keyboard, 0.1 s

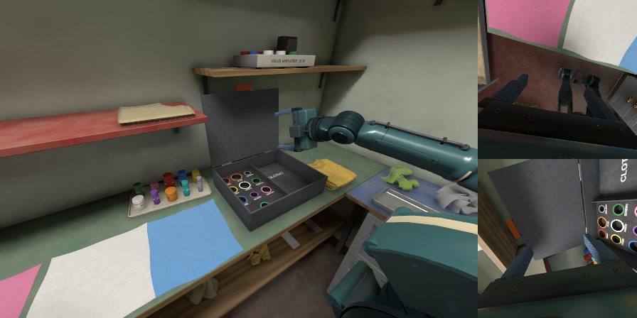R 140 207 549, -53 33 78, 14 94 -30, 100. L -388 287 15, 0 100 0, 84 0 55, 110. Base. Head -33 30. Camera 497, 0 50 87, 100 0 0

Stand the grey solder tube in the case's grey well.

R> d2 f2 s4 i1 q1 l4
